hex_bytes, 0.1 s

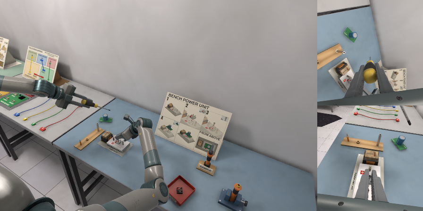R -199 861 876, -62 70 35, 49 0 87, 8. L -372 679 954, 64 62 45, 40 -77 49, 29. Base. Camera 938, 3 58 82, 100 -5 0

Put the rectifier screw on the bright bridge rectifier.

7E8802814800800800FF7800800800800800800DAD800800800
